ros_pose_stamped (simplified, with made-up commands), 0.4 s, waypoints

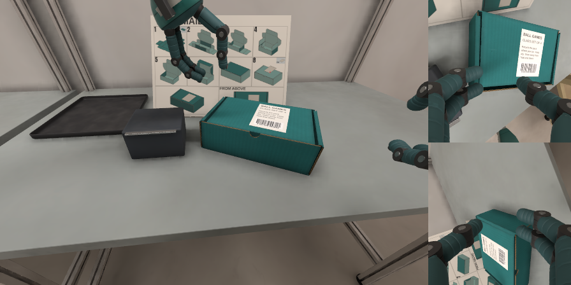R 421 -162 157, 71 -8 -70, -70 8 -71, 40, tips 0 -29 146, 12 28 147, -12 28 147. L 538 133 178, 21 -44 -87, -9 -90 43, 40, tips 0 29 145, 12 -28 147, -12 -28 147. Base. Head 16 37. Camera 192 24 258, 77 22 -60, 27 -96 0
right_pose: {position: {x: 0.4213, y: -0.1618, z: 0.1572}, orientation: {x: -0.614, y: 0.689, z: -0.289, w: 0.256}}
right_gripper: {position: 0.0401}
right_thumb: {thumb_x: 0.0000, thumb_y: -0.0293, thumb_z: 0.1455}
right_index: {index_x: 0.0115, index_y: 0.0281, index_z: 0.1466}
right_middle: {middle_x: -0.0115, middle_y: 0.0276, middle_z: 0.1469}
left_pose: {position: {x: 0.5383, y: 0.1327, z: 0.1783}, orientation: {x: 0.968, y: -0.022, z: 0.114, w: 0.223}}
left_gripper: {position: 0.0397}
left_thumb: {thumb_x: 0.0000, thumb_y: 0.0291, thumb_z: 0.1454}
left_index: {index_x: 0.0115, index_y: -0.0277, index_z: 0.1466}
left_middle: {middle_x: -0.0115, middle_y: -0.0276, middle_z: 0.1466}
base: {forward: 0.0000, left: 0.0000, turn_left: 0.000}
head: {pan: 0.278, tilt: 0.642}

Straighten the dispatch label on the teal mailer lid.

finished: true
